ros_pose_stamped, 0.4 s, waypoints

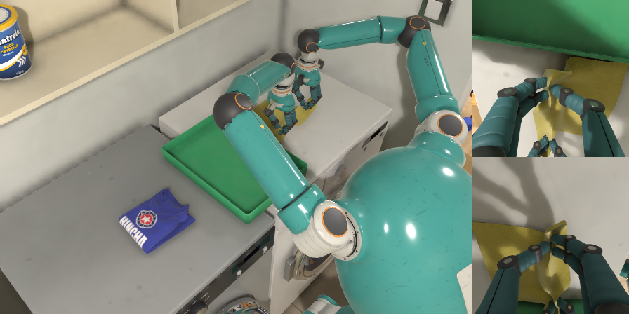R 524 -193 53, -4 -4 -100, -98 -17 4, 1, tips 0 -9 144, 12 9 146, -12 9 145. L 493 -45 54, -2 -4 -100, 98 18 -3, 2, tips 0 10 143, 12 -10 145, -12 -9 145. Base. Camera -213 726 1003, 53 -44 -72, -65 -76 -1
right_pose: {position: {x: 0.5241, y: -0.1927, z: 0.0532}, orientation: {x: 0.766, y: -0.642, z: -0.003, w: 0.026}}
right_gripper: {position: 0.0008}
right_thumb: {thumb_x: 0.0000, thumb_y: -0.0090, thumb_z: 0.1439}
right_index: {index_x: 0.0115, index_y: 0.0091, index_z: 0.1455}
right_middle: {middle_x: -0.0115, middle_y: 0.0089, middle_z: 0.1452}
left_pose: {position: {x: 0.4925, y: -0.0453, z: 0.0538}, orientation: {x: 0.640, y: 0.768, z: -0.021, w: 0.005}}
left_gripper: {position: 0.0018}
left_thumb: {thumb_x: 0.0000, thumb_y: 0.0097, thumb_z: 0.1434}
left_index: {index_x: 0.0115, index_y: -0.0098, index_z: 0.1452}
left_middle: {middle_x: -0.0115, middle_y: -0.0086, middle_z: 0.1448}
base: {forward: 0.0000, left: 0.0000, turn_left: 0.000}

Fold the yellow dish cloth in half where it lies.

right_pose: {position: {x: 0.5190, y: -0.1941, z: 0.0487}, orientation: {x: 0.766, y: -0.642, z: 0.000, w: 0.026}}
right_gripper: {position: 0.0000}
right_thumb: {thumb_x: 0.0000, thumb_y: 0.0042, thumb_z: 0.1375}
right_index: {index_x: 0.0115, index_y: -0.0009, index_z: 0.1411}
right_middle: {middle_x: -0.0115, middle_y: -0.0007, middle_z: 0.1410}
left_pose: {position: {x: 0.4847, y: -0.0469, z: 0.0497}, orientation: {x: 0.640, y: 0.768, z: -0.022, w: 0.005}}
left_gripper: {position: 0.0000}
left_thumb: {thumb_x: 0.0000, thumb_y: -0.0027, thumb_z: 0.1374}
left_index: {index_x: 0.0115, index_y: -0.0001, index_z: 0.1418}
left_middle: {middle_x: -0.0115, middle_y: -0.0002, middle_z: 0.1416}
